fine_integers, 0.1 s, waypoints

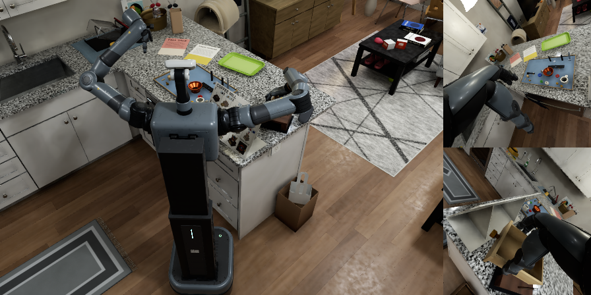R 464 -445 250, 2 1 -100, 43 90 2, 83, tips 17 -5 124, 28 94 125, 6 95 125, -17 95 121. L 547 255 583, 0 0 -100, -100 0 0, 96, tips 17 13 122, 29 -106 123, 6 -107 125, -18 -107 121. Base. Camera -1096 -234 1494, 70 5 -71, 4 -100 -2
46432,-44502,24988,6975,30484,264,8287,1705,-465,12364,2793,9448,12479,560,9497,12454,-1690,9499,12093,54659,25531,58284,22209,-22208,-3,9600,1694,1271,12194,2906,-10599,12348,560,-10691,12459,-1799,-10702,12099,0,0,0

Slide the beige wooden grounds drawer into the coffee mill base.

45049,-43388,20120,5554,30794,285,6781,1851,2030,12559,2703,7947,12556,560,8737,12435,-1692,9114,12169,54669,25529,58277,22208,-22203,-3,9600,1694,1271,12194,2906,-10599,12348,560,-10692,12459,-1799,-10702,12099,-2,0,3
